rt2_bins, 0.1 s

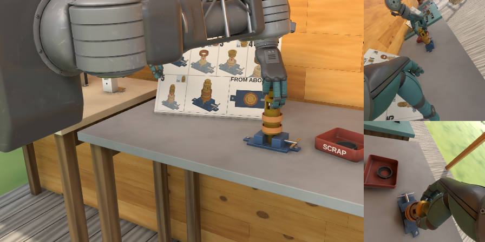R 651 -241 137, 20 16 -97, -74 -62 -26, 41, tips 14 19 124, 25 75 125, 6 76 124, -10 43 56. L 614 190 169, 0 -1 -100, -29 96 -1, 96, tips 15 12 123, 21 -106 124, 4 -106 125, -13 -107 122. Base. Camera -390 -657 483, 77 53 -34, 56 -83 -4

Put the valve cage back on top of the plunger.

0 128 128 129 128 128 128 106 128 123 128 127 133 128 128 132 129 128 128 131 128 128 128 128 128 128 0 128 128 128 128 128 128 128 128 128 128 128 128 128 128 128
